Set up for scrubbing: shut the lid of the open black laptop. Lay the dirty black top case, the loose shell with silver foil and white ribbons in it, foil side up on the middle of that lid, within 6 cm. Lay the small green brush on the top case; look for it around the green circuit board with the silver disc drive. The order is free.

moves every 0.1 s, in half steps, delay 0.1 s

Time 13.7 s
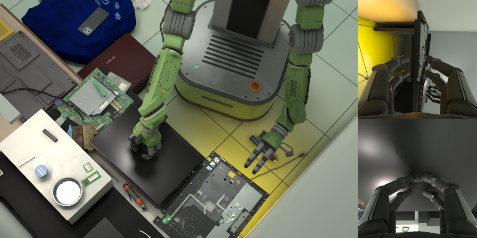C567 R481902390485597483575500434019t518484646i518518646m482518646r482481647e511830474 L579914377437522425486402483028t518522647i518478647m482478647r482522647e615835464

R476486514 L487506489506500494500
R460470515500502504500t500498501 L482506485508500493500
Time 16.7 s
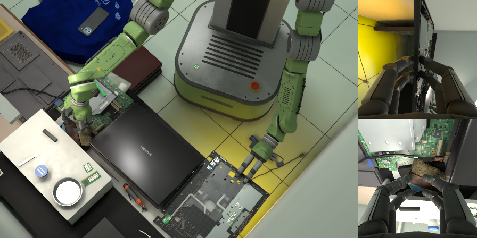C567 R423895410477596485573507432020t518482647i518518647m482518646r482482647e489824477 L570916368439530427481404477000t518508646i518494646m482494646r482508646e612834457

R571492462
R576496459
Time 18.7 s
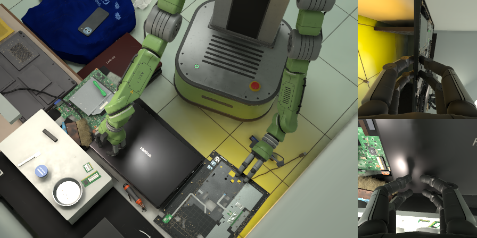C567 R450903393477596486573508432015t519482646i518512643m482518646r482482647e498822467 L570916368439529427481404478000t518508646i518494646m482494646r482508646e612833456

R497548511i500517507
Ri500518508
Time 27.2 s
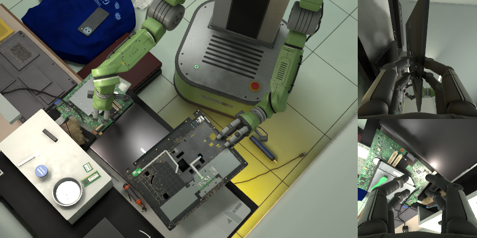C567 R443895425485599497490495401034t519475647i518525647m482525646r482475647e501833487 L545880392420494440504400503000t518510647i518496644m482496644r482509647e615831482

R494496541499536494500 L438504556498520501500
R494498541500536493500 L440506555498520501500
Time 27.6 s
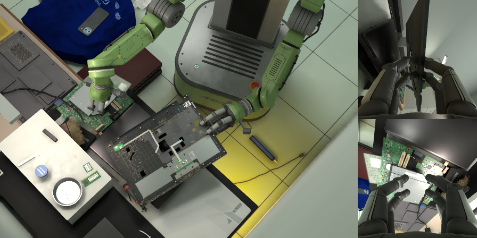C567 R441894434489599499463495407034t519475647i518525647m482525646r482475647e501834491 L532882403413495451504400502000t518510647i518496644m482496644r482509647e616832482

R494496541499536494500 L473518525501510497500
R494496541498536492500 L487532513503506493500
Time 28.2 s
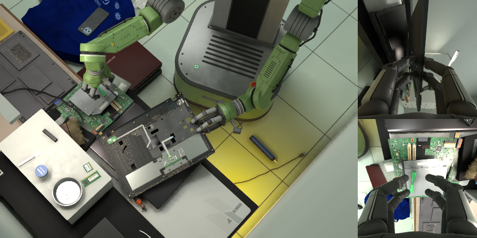C567 R440894447497600500429498430034t519475647i518525647m482525646r482475647e500835496 L528896407411507456494400497000t518509646i518496644m482496644r482509647e612833476

R496498528500524496500 L503558501506500487500
R497496518501516497500 L501548502508500486500
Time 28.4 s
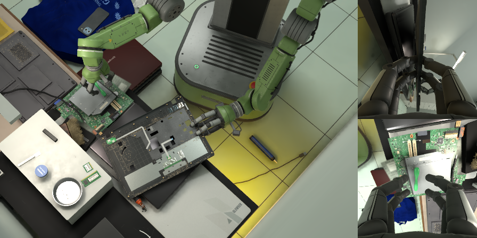C567 R439893450499600500422499437034t519475647i518525647m482525646r482475647e500835497 L528902407411511456490401495000t518508646i518495645m482495645r482509646e610834474

R500498512500510500500 L501538502506500487500
R501498506500504500500 L500528500504500491500i500536474m500536475
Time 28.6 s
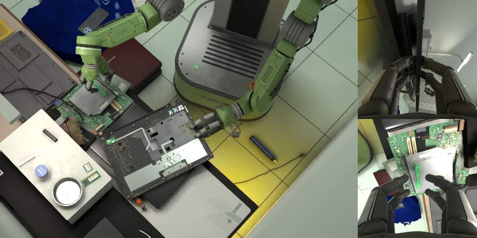C567 R439893451500600500420500441034t519475647i518525647m482525646r482475647e501835498 L528907407412516456485401493000t518508645i518494645m482494645r482508646e610834472

L500518500505500492500
L500508500503500493500
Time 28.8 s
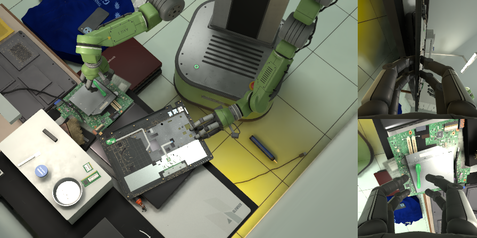C567 R439893452500600500419500441034t519475647i518525647m482525646r482475647e501835498 L528909407412519456483402491000t518508645i518494645m482494646r482508646e609834471

L501504502i500537473m500537473
hold
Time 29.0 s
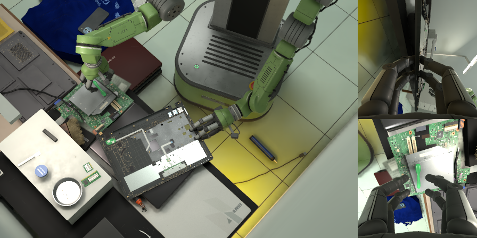C567 R439893452500600500420500441034t519475647i518525647m482525646r482475647e500835498 L528910407412521456482402491000t518508645i518494645m482494646r482508646e609834471

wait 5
R502502499t500502499i500499499r500502499 Lt500485493i500521489m500521489r500477488
R502508499t500506498i500493498m500494499r500507498 Lt500499500i500501500m500501500r500499500
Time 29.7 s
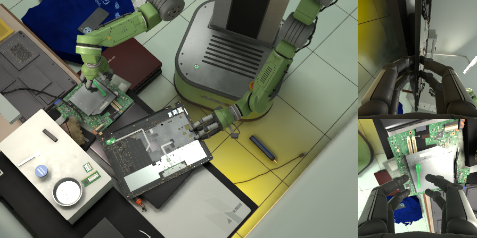C567 R439893452500600500420500441034t519475647i518525647m482525646r482475647e500835498 L528910407412521456481402491000t518508645i518494645m482494646r482508646e609834471

R501520497t500503500i500498500m500499500r500502500 Lt500501500i500499500m500499500r500501500
R501528495t500501500i500498500m500498500r500502500 Lt500501500i500499500m500499500r500501500
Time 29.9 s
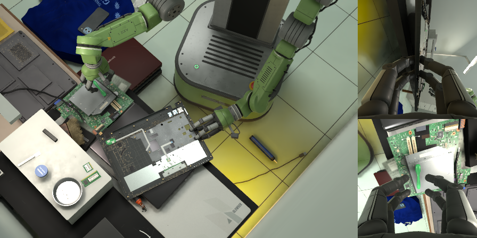C567 R439895451500600500420500441028t519478646i518522646m482523646r482478646e500835498 L528910407412521456481402491001t518510646i518493646m482493646r482510647e609834472

R499532494t500504499i500494499m500494499r500506499 Lt500501499i500499499m500499499r500501499
R500534496t500501500i500499500m500499500r500501500 L500500500t500501499i500498499m500498499r500501499
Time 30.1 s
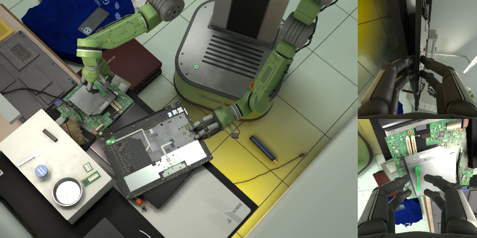C567 R439898451500600500420500440027t519478646i518522646m482522646r482479646e500835497 L528910407412521456481402491003t518511646i518492646m482492646r482511647e609834472

R501530497t500504499i500495499m500495499r500505499 Lt500509499i500489500m500489500r500508499
R502524499t500500501i500500501m500500501r500500501 Lt500513500i500487501m500487501r500512500
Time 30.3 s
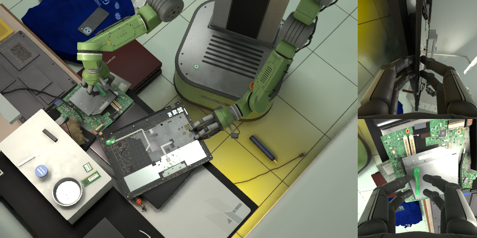C567 R439903450500600500420500441022t519481646i518519645m482520646r482481646e500835497 L528910407412521456481402491005t518512646i518491645m482491646r482512646e609834472

R502514499t500503501i500498501m500497501r500503501
R500508500t500503501i500498501m500497501 L503498501t500504501r500505501
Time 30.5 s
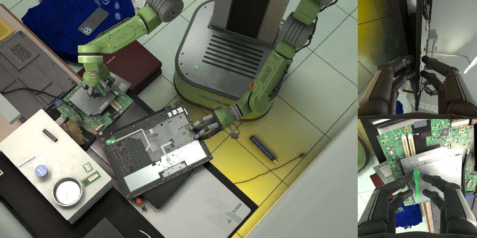C567 R439905450500600500420500441020t519481646i518518646m482519646r482482646e500835497 L528910407413521456481402491023t518521646i518482646m482482646r482519646e609834472

Rt500504500i500496500m500496500r500504500 L510498505m500497500
Rt500505500i500496500m500495500r500505500 L520498509i500499500
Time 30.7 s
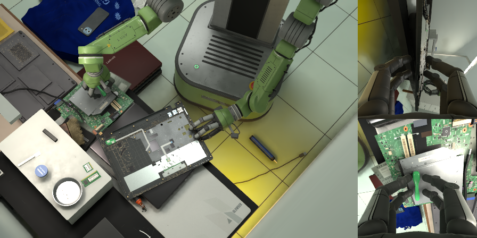C567 R439905450500600500420500440018t519483647i518517646m482517647r482484647e499835497 L528910407412521456481402491028t518523646i518479646m482479647r482523647e609834472

Rt500505500i500496500m500495500r500505500 L530498515t500499500
Rt500505500i500496500r500504500 L536498518499500503500
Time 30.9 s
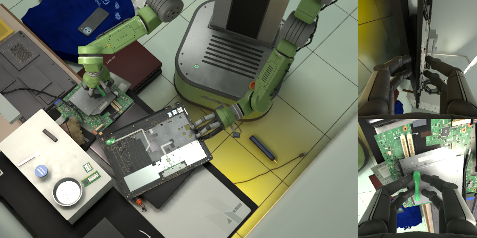C567 R439905450500600500420500440013t519486647i518515646m482514646r482486646e499835497 L531910409412521457481402491028t518523647i518479647m482478647r482522647e611834474

Rt500501500i500501500m500495500r500505500 L537500520
Rm500495500r500505500 L534500517
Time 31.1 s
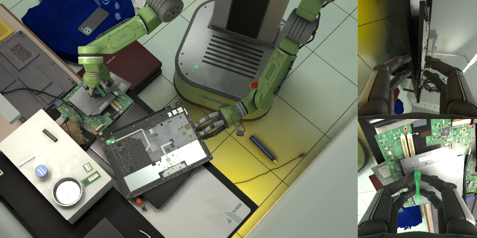C567 R439905450500600500420500440011t519487647i518514647m482513647r482488647e499835497 L535910411412520456482402491028t518522646i518478647m482478647r482522647e613834477

Rt500504498i500495498m500496498r500504498 L524500513498500501500
Rt500508497i500488496m500492496r500508496 L517500509
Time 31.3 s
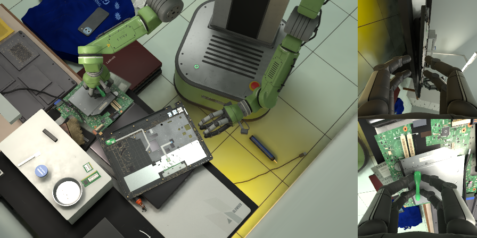C567 R439905450500600500420500440013t519487647i518515647m482512647r482489647e499835497 L538910412412520456482402491028t518522646i518478647m482478647r482522647e614834479

Rt500511495i500485494m500487493r500513493
Rt500509496i500486495m500487494r500513494
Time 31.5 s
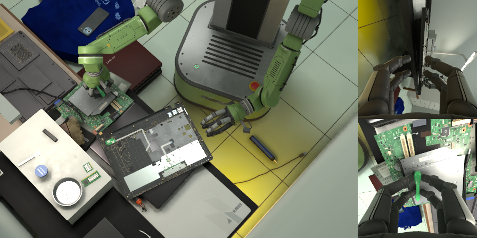C567 R439905450500600500420500440009t519488646i518513646m482511646r482489646e499835497 L540910413412520456482402491028t518522646i518478647m482478647r482522647e614834479

R503496501
R503490501
